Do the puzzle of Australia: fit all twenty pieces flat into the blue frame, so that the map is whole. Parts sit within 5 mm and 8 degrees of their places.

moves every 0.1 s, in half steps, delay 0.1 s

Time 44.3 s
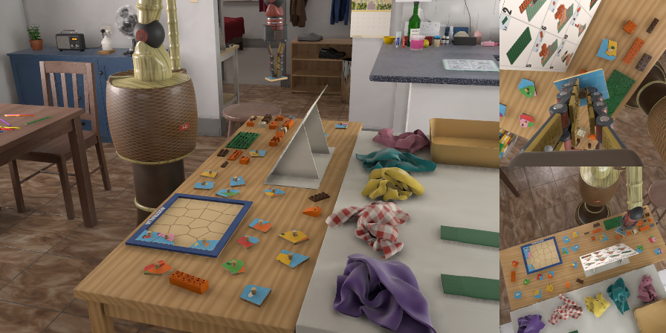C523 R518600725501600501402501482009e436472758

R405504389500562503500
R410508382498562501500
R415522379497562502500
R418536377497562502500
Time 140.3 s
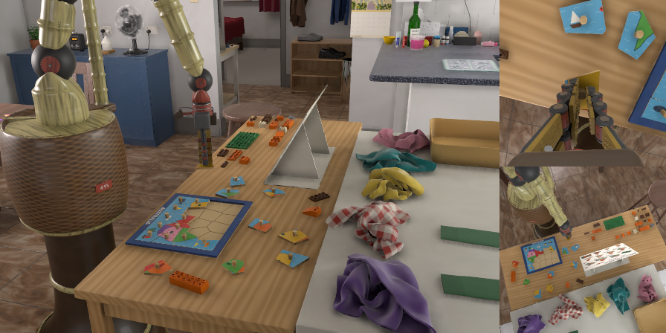C523 R456657643500600501509501400009e412493636

R485500364497418500500
R486500366497418500500
R486510366497416500500
R488518372497418500500
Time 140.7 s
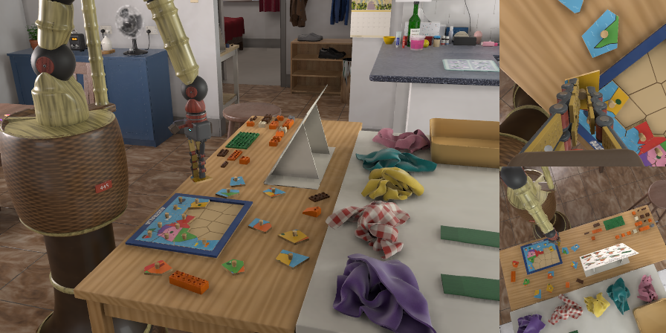C523 R454658616500600501563501422009e412493620

R488526389497422500500
R490526409497430500500
R491524438497448500500
R495516462497466500500
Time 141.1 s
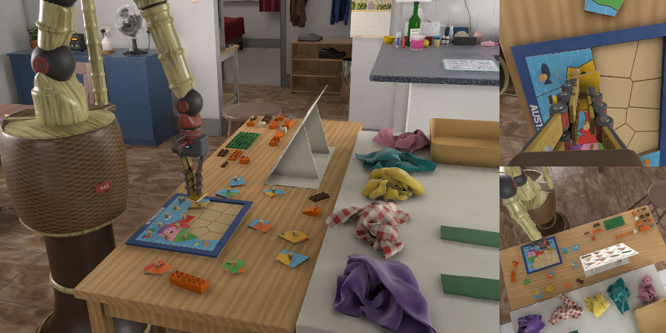C523 R452663593500600502594501466009e413497605

R496508483497484500500
hold
hold
hold
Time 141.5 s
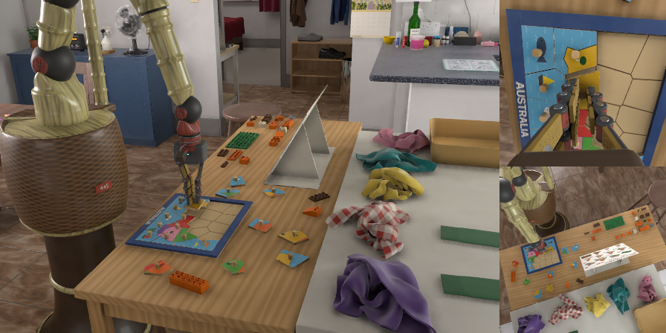C523 R452665588500600500598500481009e414500602

R497510500
R497522500500498500500
R497524500
R497516500
